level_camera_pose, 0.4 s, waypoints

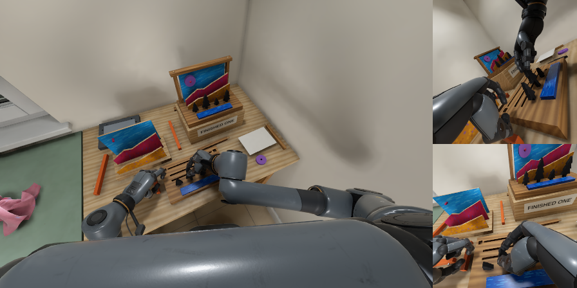R -97 545 230, -63 73 -27, -6 29 95, 0, tips 17 36 123, 24 55 124, 6 45 64, -14 42 57. L -215 586 207, 22 88 43, -29 48 -83, 8, tips 17 -29 108, 25 -64 109, 6 -44 75, -13 -41 66. Base. Head -4 57. Camera 639, 0 84 54, 100 0 0
R476636308437573473494529595000t500500500i500500500m500500500r500500500 L446647302522588543471548417008t500500500i500500500m500500500r500500500 B500500500 E500500

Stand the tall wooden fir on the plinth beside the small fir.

R476637306434572478493523597000t505520493i498480490 L446647302522588543471548417009i500500501
